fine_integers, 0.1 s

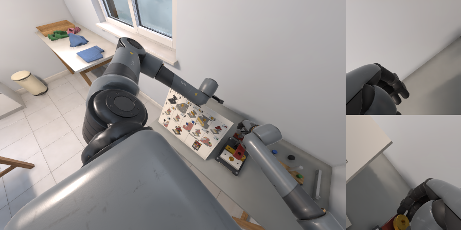R 584 37 929, 0 0 -100, 87 50 0, 25, tips 15 26 123, 25 68 124, 6 67 124, -13 40 64. L 576 320 976, -7 18 -98, -94 -34 1, 35, tips 16 -21 124, 26 -72 125, 6 -73 125, -13 -40 67. Base. Head 50 55. Camera 96 55 1534, 37 44 -82, 77 -64 0
58424,3670,92883,15775,27148,-71,2459,1536,2622,12307,2547,6812,12380,560,6650,12358,-1315,4021,6435,57589,32026,97565,-24782,17369,2428,3452,1648,-2146,12365,2585,-7240,12458,560,-7256,12470,-1311,-4030,6687,0,0,0,8773,9593

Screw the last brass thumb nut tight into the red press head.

58527,3623,93065,11963,29010,66,2513,1633,2607,12317,2547,6612,12480,560,6793,12458,-1315,4020,6633,57607,32086,97546,-24786,17369,2429,3441,1660,-2157,12367,2621,-7225,12458,560,-7291,12497,-1313,-4030,6698,0,-1,3,8768,9593
